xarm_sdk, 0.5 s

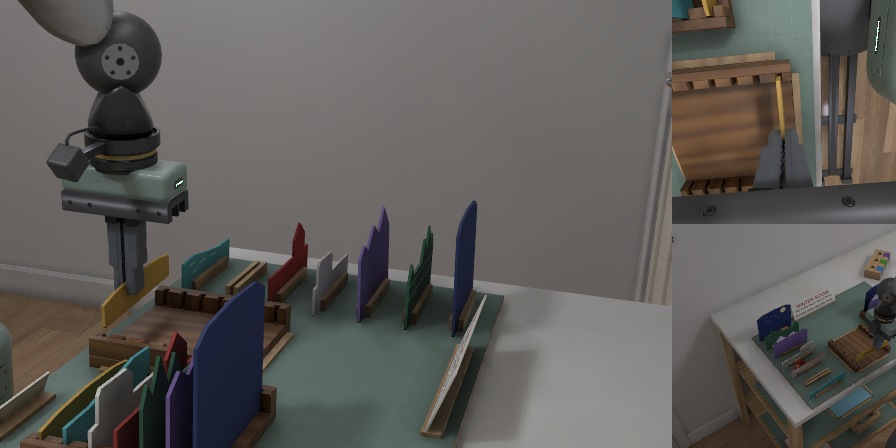R 267 187 79, 0 7 -100, -100 1 0, 2. Base. Camera 694 -639 413, -25 93 -28, 96 27 5
arm.set_servo_cartesian([266.8, 187.2, 78.7, 180.0, 3.8, -90.3])
arm.set_gripper_position(15)
base.move(0.0, 0.0, 0.0)

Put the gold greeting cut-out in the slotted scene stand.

arm.set_servo_cartesian([268.0, 188.4, 67.9, 180.0, 3.8, -90.3])
arm.set_gripper_position(0)
base.move(0.0, 0.1, 0.0)
